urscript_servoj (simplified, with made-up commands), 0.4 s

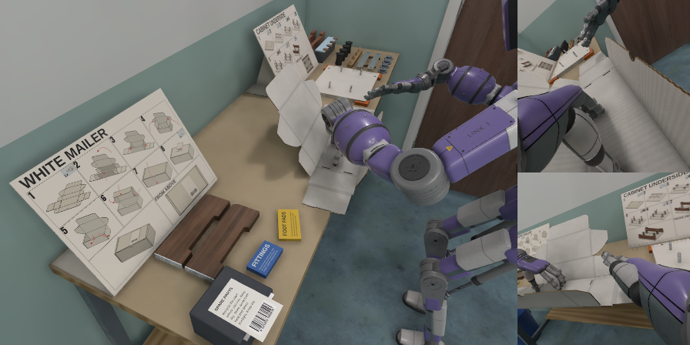R joints 1 18 28 116 83 -68 -4, 358 -232 864, 8 79 -61, 99 -3 10, 28, tips 55 104 74, 27 144 97, 5 151 105, -18 145 98. L joints 66 33 -56 91 76 -64 -44, 473 49 816, 1 -1 -100, -12 99 -1, 90, tips 15 6 125, 21 -99 126, 3 -99 124, -13 -102 122. Torso joints 445. Base. Camera 317 951 1455, 34 -69 -63, -90 -44 -1
right: servoj([0.0105, 0.3104, 0.4941, 2.0329, 1.4532, -1.1795, -0.0766])
right: rq_move(180)
right: set_thumb([0.055, 0.104, 0.074])
right: set_index([0.027, 0.144, 0.097])
right: set_middle([0.005, 0.151, 0.105])
right: set_ring([-0.018, 0.145, 0.098])
left: servoj([1.1487, 0.5795, -0.9730, 1.5949, 1.3220, -1.1139, -0.7614])
left: rq_move(15)
left: set_thumb([0.015, 0.006, 0.125])
left: set_index([0.021, -0.099, 0.126])
left: set_middle([0.003, -0.099, 0.124])
left: set_ring([-0.013, -0.102, 0.122])
set_torso([0.445])
set_base([0.000, 0.000, 0.0000])

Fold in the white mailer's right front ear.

right: servoj([0.1281, 0.2079, 0.4444, 1.9361, 1.3695, -1.0209, 0.1156])
right: set_thumb([0.055, 0.103, 0.074])
right: set_middle([0.005, 0.154, 0.101])
right: set_ring([-0.018, 0.144, 0.098])
left: servoj([1.1512, 0.5724, -0.9828, 1.5832, 1.3170, -1.1235, -0.7620])
left: rq_move(12)
left: set_index([0.021, -0.102, 0.125])
left: set_middle([0.004, -0.101, 0.125])
set_base([0.000, 0.000, -0.0002])
